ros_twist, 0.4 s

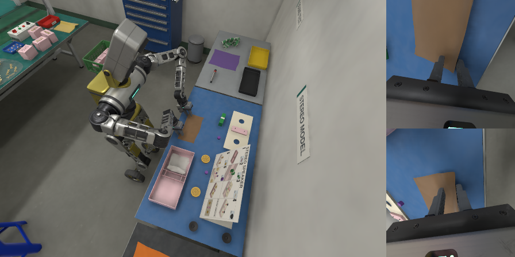R 359 63 801, 42 -1 -91, -91 1 -42, 25. L 362 251 801, 43 -1 -90, -90 1 -43, 27. Base. Camera 571 -568 1932, -10 53 -84, 95 31 8

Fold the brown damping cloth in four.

right_twist: {linear: {x: -0.003, y: 0.000, z: 0.010}, angular: {x: 0.00, y: 0.04, z: 0.00}}
right_gripper: {position: 0.034}
left_twist: {linear: {x: -0.004, y: 0.000, z: 0.008}, angular: {x: 0.00, y: 0.03, z: 0.00}}
left_gripper: {position: 0.034}
cmd_vel: {linear: {x: 0.000, y: 0.000}, angular: {z: 0.000}}
